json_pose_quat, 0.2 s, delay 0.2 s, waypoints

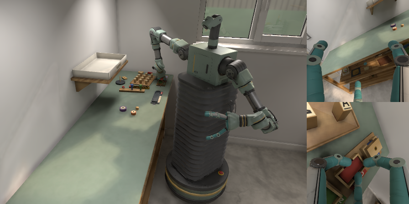R -66 -632 21, -48 -45 -75, -87 37 34, 32, tips 0 -24 132, 19 11 131, -22 14 132. L 408 357 240, 68 -71 -18, -71 -70 4, 142, tips 0 82 147, 71 -41 147, -71 -41 147. Base. Camera 1197 965 875, -52 -71 -48, -81 58 2
{"right": {"position": [-0.066, -0.632, 0.021], "rotation": [0.349, 0.562, -0.749, 0.037], "gripper": 0.032, "thumb": [0.000, -0.024, 0.132], "index": [0.019, 0.011, 0.131], "middle": [-0.022, 0.014, 0.132]}, "left": {"position": [0.408, 0.357, 0.240], "rotation": [0.263, 0.712, -0.285, 0.585], "gripper": 0.142, "thumb": [0.000, 0.082, 0.147], "index": [0.071, -0.041, 0.147], "middle": [-0.071, -0.041, 0.147]}, "base": [0.000, 0.000, 0.000]}

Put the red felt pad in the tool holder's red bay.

{"right": {"position": [-0.067, -0.632, 0.021], "rotation": [0.351, 0.564, -0.746, 0.041], "gripper": 0.042, "thumb": [0.000, -0.030, 0.133], "index": [0.024, 0.014, 0.131], "middle": [-0.027, 0.017, 0.133]}, "left": {"rotation": [0.263, 0.712, -0.285, 0.586]}}
